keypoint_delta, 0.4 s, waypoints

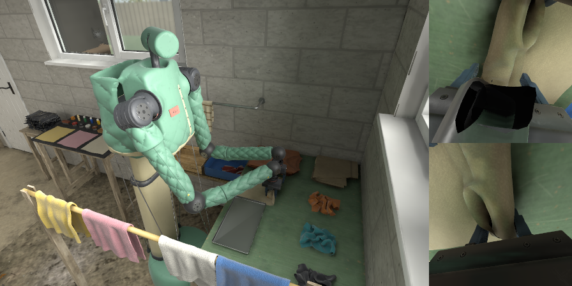R 286 1157 1213, 0 100 0, 92 0 -40, 43. L 337 1131 1325, 0 100 0, -92 -1 40, 85. Base. Camera 1974, -3 53 85, 100 6 0

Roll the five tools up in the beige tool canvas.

R499500501506500496498499500 L500523501501500498501499499 B500500500
